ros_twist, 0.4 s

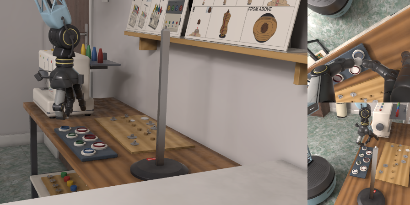R 657 128 60, 0 1 -100, 41 91 1, 18, tips 0 -23 158, 30 119 161, 0 18 160, -30 119 161. Camera 507 -1286 418, 31 93 -21, 95 -31 4

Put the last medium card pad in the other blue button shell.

twist: {linear: {x: -0.001, y: 0.001, z: -0.030}, angular: {x: 0.00, y: 0.00, z: 0.00}}
gripper: {position: 0.016}
thumb: {thumb_x: 0.000, thumb_y: 0.000, thumb_z: 0.000}
index: {index_x: 0.000, index_y: 0.000, index_z: 0.000}
middle: {middle_x: 0.000, middle_y: 0.000, middle_z: 0.000}
ring: {ring_x: 0.000, ring_y: 0.000, ring_z: 0.000}
